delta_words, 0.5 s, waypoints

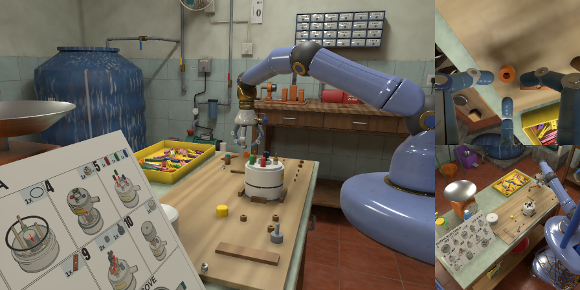R 114 317 1227, 2 100 0, -97 2 -23, 40, tips 0 -30 135, 24 14 131, -24 14 131. Base. Camera 371, 0 25 97, 100 -1 0

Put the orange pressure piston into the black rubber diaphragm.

R right 1 down 12 tipleft 1 open 3t500499498i502501501m499501501 B500500500
